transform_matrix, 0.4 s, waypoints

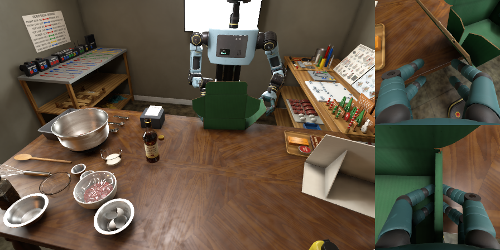R 526 -114 920, 62 6 -78, 9 -100 0, 3, tips 19 -10 129, 19 10 129, -19 9 129, -19 -11 127. L 428 222 956, 69 -34 -64, -43 -90 1, 47, tips 19 31 131, 19 -31 131, -19 -31 131, -19 31 131. Base. Camera 1549 -12 1581, -81 -16 -56, -19 98 -1
right matrix: 0.780 0.087 0.619 0.526 0.065 -0.996 0.058 -0.114 0.622 -0.005 -0.783 0.920; gripper: 0.003; thumb: 0.019 -0.010 0.129; index: 0.019 0.010 0.129; middle: -0.019 0.009 0.129; ring: -0.019 -0.011 0.127
left matrix: 0.574 -0.434 0.694 0.428 -0.272 -0.901 -0.338 0.222 0.772 0.005 -0.635 0.956; gripper: 0.047; thumb: 0.019 0.031 0.131; index: 0.019 -0.031 0.131; middle: -0.019 -0.031 0.131; ring: -0.019 0.031 0.131
base: 0.000 0.000 0.000

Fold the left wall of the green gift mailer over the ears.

right matrix: 0.763 0.082 0.641 0.526 0.064 -0.997 0.052 -0.113 0.643 0.001 -0.766 0.909; gripper: 0.000; thumb: 0.018 0.007 0.121; index: 0.019 -0.014 0.115; middle: -0.019 -0.015 0.114; ring: -0.019 0.006 0.118
left matrix: 0.524 -0.677 0.516 0.450 -0.483 -0.736 -0.475 0.157 0.702 0.000 -0.712 0.998; gripper: 0.046; thumb: 0.019 0.031 0.130; index: 0.019 -0.031 0.132; middle: -0.019 -0.031 0.132
